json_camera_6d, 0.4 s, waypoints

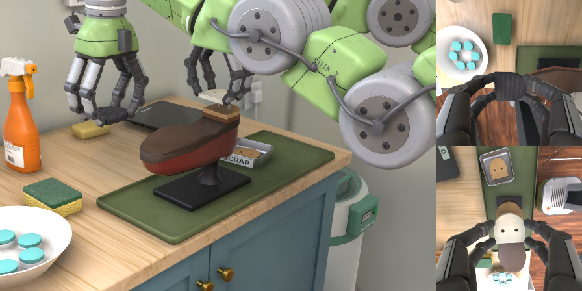R 0 -100 1123, -5 92 38, 75 29 -59, 48, tips 19 -31 146, 18 32 146, -18 36 146, -18 -33 147. L -171 -54 960, -5 92 38, 66 -26 71, 43, tips 19 29 146, 18 -30 146, -18 -30 146, -18 29 146. Base. Camera 530, 5 -92 -38
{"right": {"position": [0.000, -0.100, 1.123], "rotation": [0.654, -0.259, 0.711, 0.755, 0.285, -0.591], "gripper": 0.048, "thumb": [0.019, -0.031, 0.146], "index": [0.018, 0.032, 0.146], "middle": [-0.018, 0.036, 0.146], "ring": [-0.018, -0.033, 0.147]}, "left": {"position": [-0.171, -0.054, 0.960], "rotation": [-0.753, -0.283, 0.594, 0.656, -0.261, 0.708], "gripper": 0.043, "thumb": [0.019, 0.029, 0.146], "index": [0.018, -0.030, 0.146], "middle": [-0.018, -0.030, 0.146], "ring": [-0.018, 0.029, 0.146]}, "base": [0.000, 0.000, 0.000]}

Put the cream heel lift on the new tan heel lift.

{"right": {"position": [0.009, -0.103, 1.133], "rotation": [0.659, -0.254, 0.708, 0.750, 0.286, -0.596], "gripper": 0.033, "thumb": [0.019, -0.026, 0.145], "index": [0.018, 0.021, 0.144], "middle": [-0.018, 0.027, 0.145], "ring": [-0.018, -0.022, 0.145]}, "left": {"position": [-0.171, -0.054, 0.960], "rotation": [-0.753, -0.284, 0.593, 0.656, -0.259, 0.709], "gripper": 0.029, "thumb": [0.017, -0.006, 0.130], "index": [0.025, 0.022, 0.114], "middle": [-0.012, 0.022, 0.115], "ring": [-0.011, -0.022, 0.116]}, "base": [0.000, 0.000, 0.000]}
